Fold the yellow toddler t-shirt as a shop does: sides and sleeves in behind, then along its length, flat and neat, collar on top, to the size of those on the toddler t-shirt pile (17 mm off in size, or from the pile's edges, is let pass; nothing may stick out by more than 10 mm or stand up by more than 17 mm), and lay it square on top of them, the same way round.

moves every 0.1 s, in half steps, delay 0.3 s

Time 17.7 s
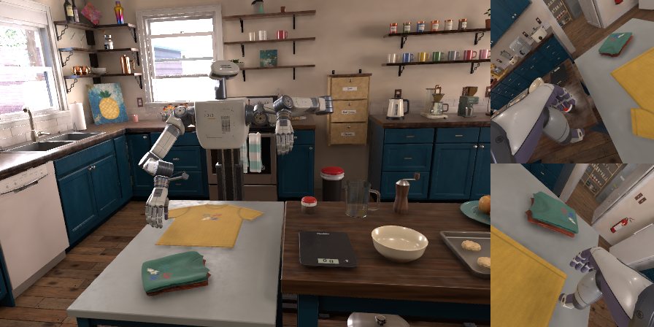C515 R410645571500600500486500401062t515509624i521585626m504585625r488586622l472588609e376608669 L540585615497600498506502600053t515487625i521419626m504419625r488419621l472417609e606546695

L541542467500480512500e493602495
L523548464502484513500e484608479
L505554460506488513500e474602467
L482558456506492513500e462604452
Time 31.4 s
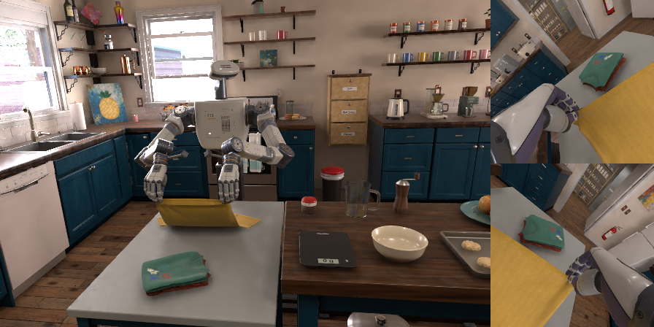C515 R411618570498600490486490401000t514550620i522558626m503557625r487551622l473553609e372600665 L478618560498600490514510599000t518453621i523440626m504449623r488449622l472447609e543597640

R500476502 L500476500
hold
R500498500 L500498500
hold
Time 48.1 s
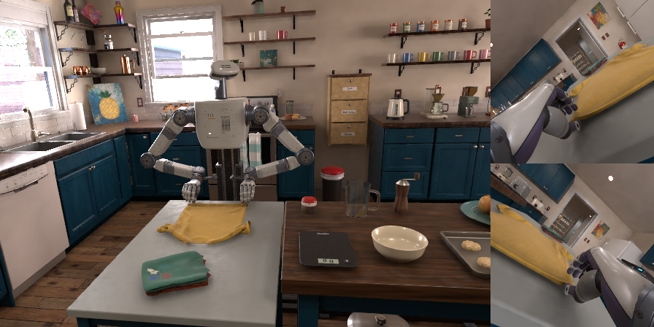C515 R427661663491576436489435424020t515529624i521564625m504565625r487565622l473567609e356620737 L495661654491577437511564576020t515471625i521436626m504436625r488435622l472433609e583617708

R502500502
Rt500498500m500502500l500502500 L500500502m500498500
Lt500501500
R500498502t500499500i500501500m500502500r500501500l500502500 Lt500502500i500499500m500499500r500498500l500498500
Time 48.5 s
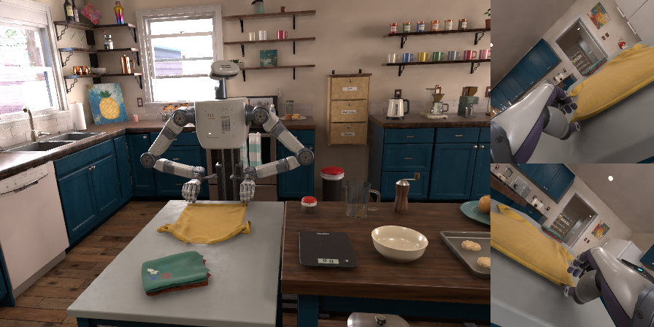C515 R427660664491576436489435424025t515527624i521566625m504567625r487567622l473569609e356620737 L495660654491577437511564576024t514472625i521434626m504434625r488433622l472431609e583617708

R501496504502500500500 L501496504
R500494510t500498500i500502500m500502500r500502500l500502500 L502492511502500500500t500503500i500498500m500498500r500498500l500498500
R501490516504500499500i500502500r500502500 L503488517t500502500m500498500
R502486523504500499500t500497500i500503500m500502500r500503500l500502500 L502486521504500499500t500502500i500497500m500497500r500498500l500498500e506494501
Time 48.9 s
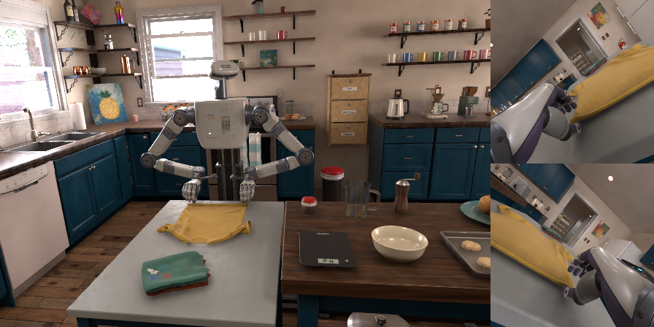C515 R427660664491576436489435424029t515525624i521569625m504569625r487570622l473571609e356620738 L495660654491577437511564576029t515475625i521431626m504431625r488431622l472428609e583617708

R504484523506500499500l500502500 L504486525506500499500i500498500m500498500
R504484523t501497500i500502500m500503500r500502500l500503500 L504484523t500503500i500498500m500498500r500497500l500497500
R502484521506500499500 L504484523506500499500t500502500
R502486521t500497500i500502500m500503500r500502500l500503500 L502486521t500503500i500498500m500498500r500497500l500497500
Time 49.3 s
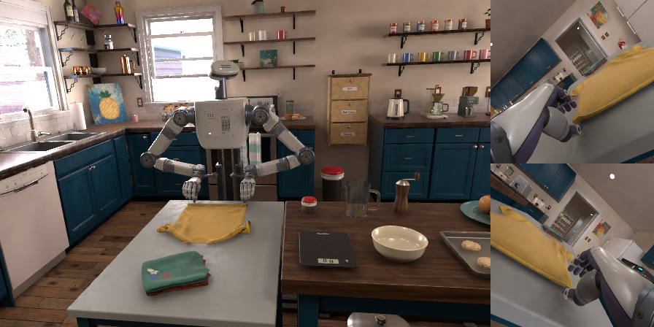C515 R428658667491578438489437423034t514523624i521571625m504571625r487572622l473574609e356619739 L495658657491578438512563577034t515478625i521429626m504428625r488428622l472426609e584616709

R501488516504500499500i500502500 L501488516504500501500m500498500
R502492511m500501500l500501500 L500494510r500499500
R501496506 L501496504
hold
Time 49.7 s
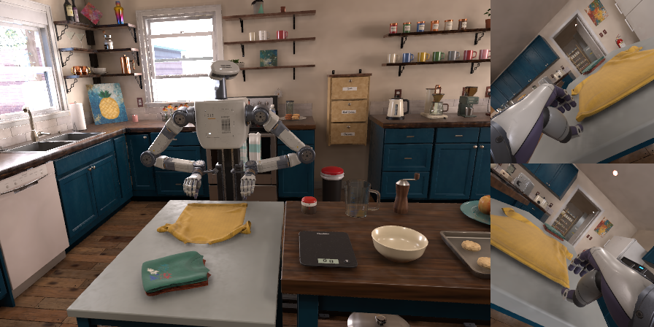C515 R428655671492580441488440421039t515520624i521574625m504574625r487574622l472577609e355618741 L496655662491580441512560579039t515480625i521426626m504426625r488425622l472423609e585615710

hold
hold
R501500496506500501500r500501500 L498500498506500499500
R501500492510500500500 L495500493511500498500
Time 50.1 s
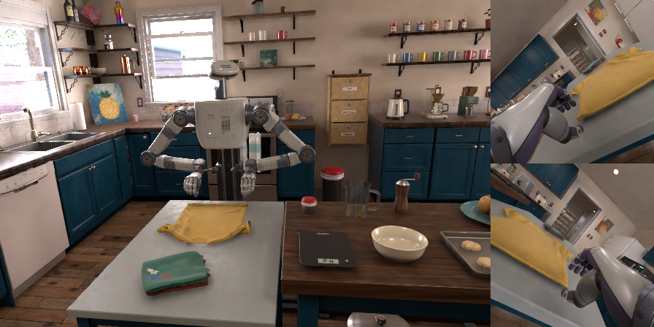C515 R428654673492581442488441420042t515518624i521575626m504575625r487575622l472578609e355618742 L496655663491581442512559580041t515481625i521425626m504425625r488424622l472422609e586614711

R502498488517500497500e499502484 L494498491517500497500
R501498486521500498500i500501500l500501500e498502479 L492498488521500498500t500501500i500499500m500499500r500499500
R501498484525500496500 L493498484525500496500
R501500482527500497500t500499500m500501500 L491498482527500497500l501499500
R502498480529500495500 L491500482529500495500
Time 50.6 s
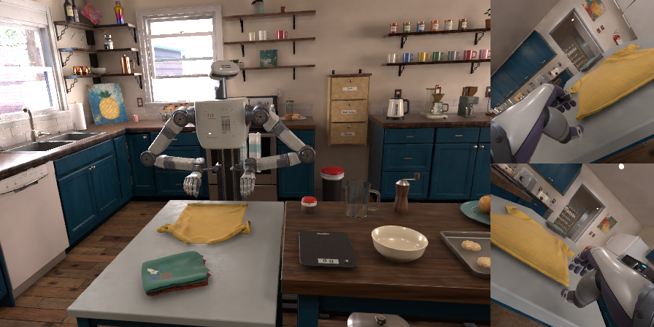C515 R429654672492584447488446416042t515518624i521575626m504575625r487576622l472578609e355618741 L496655662492584447512554583042t515481625i521425626m504425625r488424622l472422609e585615710

R502498478531500496500r500501500 L489498480531500496500i500499500
R502498476533500496500 L489498480533500496500
R504500476535500496500i500501500l500501500 L489498480536500494500t500501500e478514453
R504500478536500494500 L489500480536500494500
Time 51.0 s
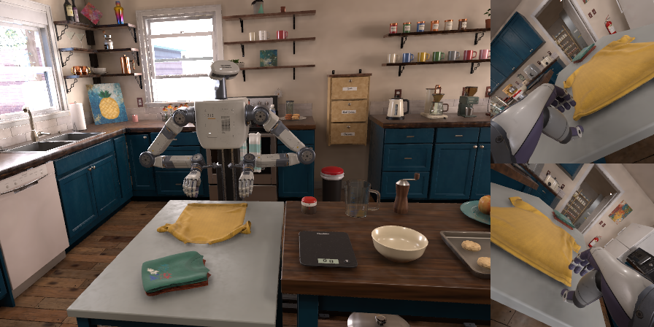C515 R429655669495593463487463408043t515518624i521576626m504576625r487576622l472578609e355619737 L494655660495593463513537592043t515482624i521424626m504424625r488423622l473421609e584616706

R502500478536500494500t500499500m500501500 L488500477535500496500m500499500r500499500l500499500
R502500478533500496500 L489502480533500496500
R504500480531500496500r500501500e513508450 L489502482531500496500i500499500
R503502482529500497500 L491502484529500495500
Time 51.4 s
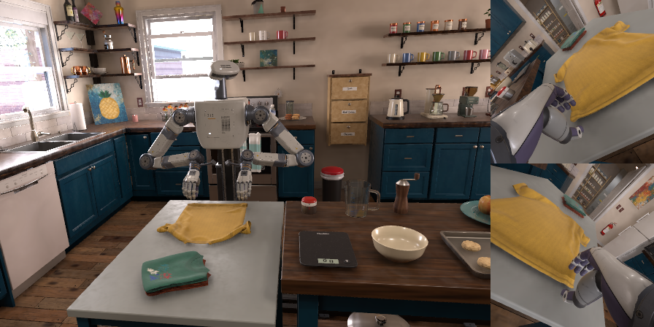C515 R430655666498599486486486402044t515518624i521577626m504576625r487577622l472579609e357622729 L492655657498599486514514598044t515483624i521424626m504424625r488423622l473421609e579619698

R501502482527500497500i500501500l500501500 L490502486527500497500t500501500
R503502484523500496500 L492502486523500498500
R502502488519500497500t500499500 L494502489519500497500m500499500r500499500
R501502492513500498500 L495502493513500498500
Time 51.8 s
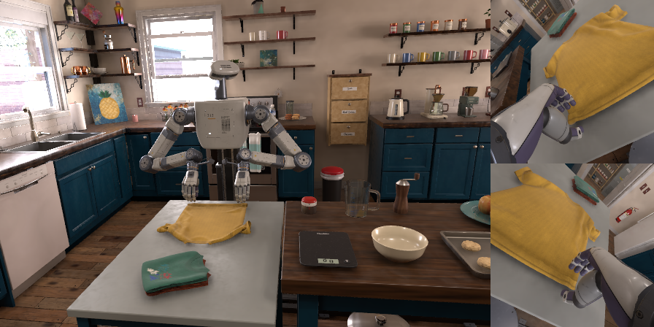C515 R430655663501600505486505401045t515517624i521577626m504577625r487577622l472579609e360624719 L490655654501600505514495599045t515483624i521423626m504423625r488423622l473420609e574621690

R501504496508500499500 L497502495508500499500
R500508498 L500508498
R500514500 L500512500
R500520502 L502520502
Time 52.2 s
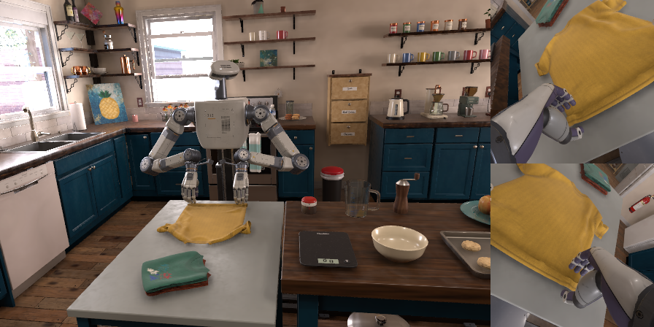C515 R431655660503598521486521403046t515516624i521578626m504577625r487578622l472580609e362625714 L489655652503598521514479597046t515484624i521423626m504422625r488422622l473420609e570622686

R500524502 L500524502
R500522502 L502524502
R500518500 L500518502
R499510504 L501510504
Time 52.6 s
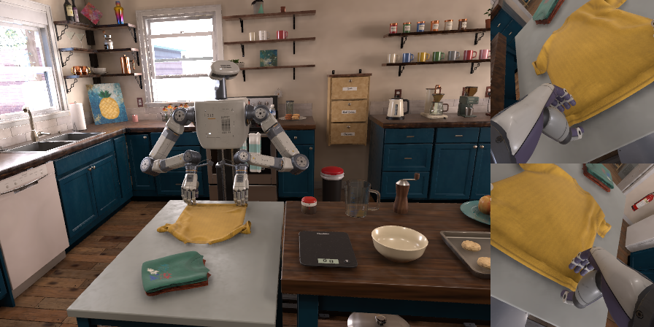C515 R431657660503597523486523404046t515516624i521578626m504577625r487578622l472580609e362625715 L489657652503597522514478596046t515484624i521423626m504422625r488422622l473420609e570623686

R501504508 L501504508
R501500514 L502502513
R503500517 L503500517
R502500521 L502500521e506496503
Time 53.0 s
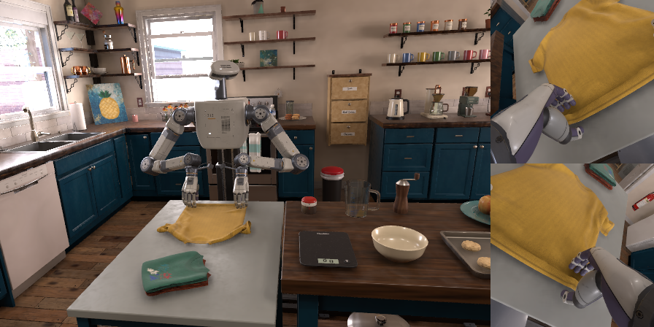C515 R431661661503597522486523404046t515516624i521578626m504577625r487578622l472580609e362625716 L489661652503597522514478596046t515484624i521423626m504422625r488422622l473420609e571623688

R504500521 L502500523
R504500523 L502500521
R504500521 L504500521
R502500521 L504500521
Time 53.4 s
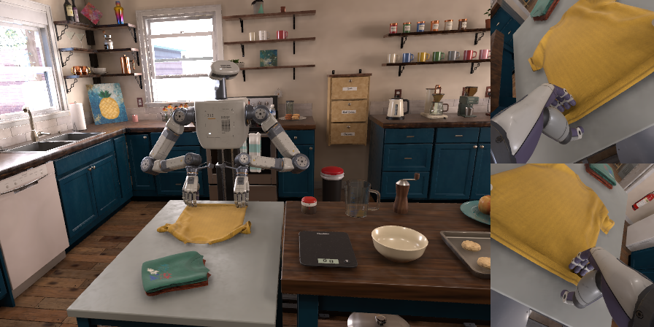C515 R431661664503597522486522404046t515516624i521578626m504577625r487578622l472580609e362625718 L489662656503597522514478596047t515484624i521423626m504422625r488422622l473420609e572623689

R503500519 L502500521
R501500516 L501500516
R502500513 L502500511
L501500506
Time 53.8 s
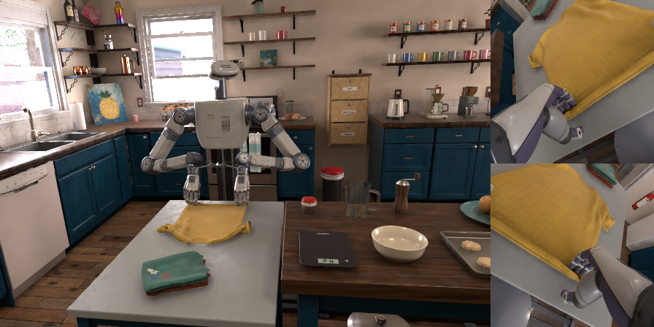C515 R432661668503597522486522404046t515516624i521578626m504577625r487578622l472580609e362625721 L490662660503598522514478597047t515484624i521423626m504422625r488422622l473420609e573622691

hold
hold
hold
hold
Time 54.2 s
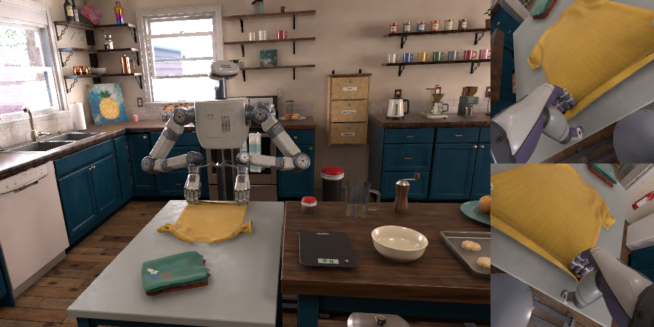C515 R432661671503597522486522404046t515516624i521578626m504577625r487578622l472580609e362625723 L490661662503598522514478597047t515484624i521422626m504422625r488422622l473420609e573622692

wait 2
R499500504 L502500502
R501500506 L501500506i500500499
R502500511 L502500511
R502500513 L502500513
R501500516 L503500515
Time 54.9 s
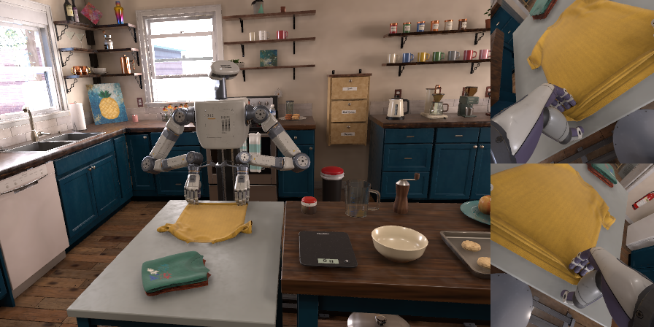C515 R432661671503597522486522404046t515516624i521578626m504577625r487578622l472580609e362625723 L490661662503598522514478597047t515484624i521422626m504422625r488422622l473420609e573622693

R501498516 L503500517i500500501
R503498517 L501498518
R503498517e495496503 L501498516
R503500517 L501498516
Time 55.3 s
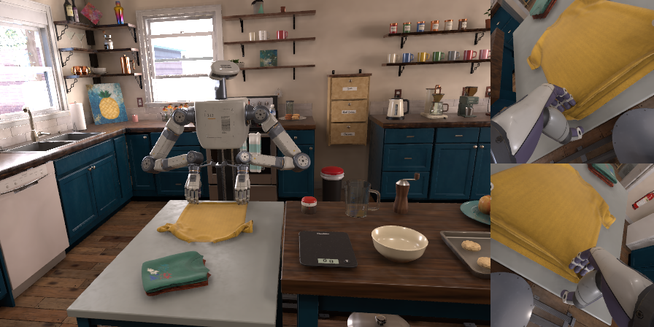C515 R432661673503597522486523404046t515516624i521578626m504577625r487578622l472580609e361625724 L490661665503598522514478597047t515484624i521422625m504422625r488422622l473420609e574622694

R501498514 L503500515
R503498517 L501498514
R503496517 L501496514
R501494516 L501494516
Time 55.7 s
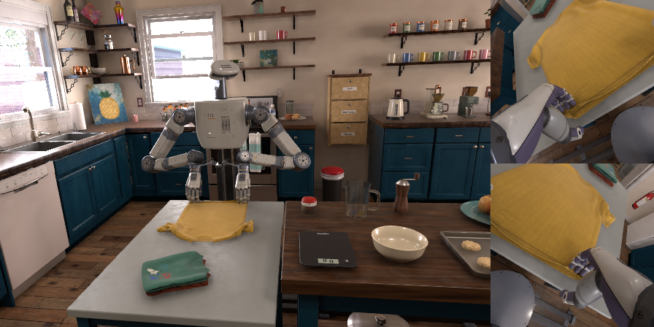C515 R433661676503597522486522404047t515516624i521578626m504577625r487578622l472580609e361624725 L491661668503598522514478597047t515484624i521422626m504422625r488422622l473420609e575622696

R501492514 L503492517
R502492513 L502492513
R503494509 L502494511
R501498504
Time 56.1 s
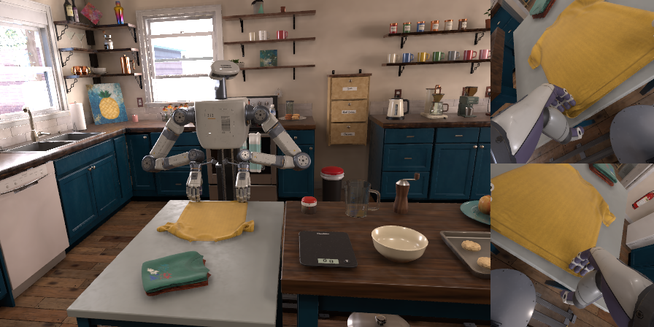C515 R433660680503597522486522404047t515516624i521578626m504577625r487578622l472580609e361625727 L491660671503598522514478596047t515484624i521422626m504422625r488422622l473420609e575622697

hold
hold
hold
R499498492 L497498491
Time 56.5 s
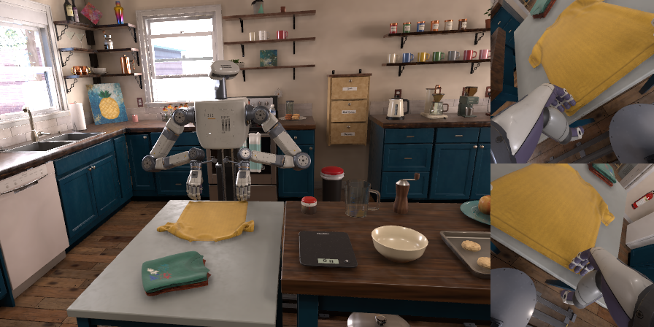C515 R434659681503597522486522404047t515516624i521578626m504577625r487578622l472580609e361625728 L492659673503598522514478597047t515484624i521422626m504422625r488422622l473420609e575622699

R497496483 L497496481
R495494471498500500500 L497494469498500500500
R493494462 L497494463
R493494458496500499500 L495494458498500500500e491500470
R492492454 L494492452496500499500
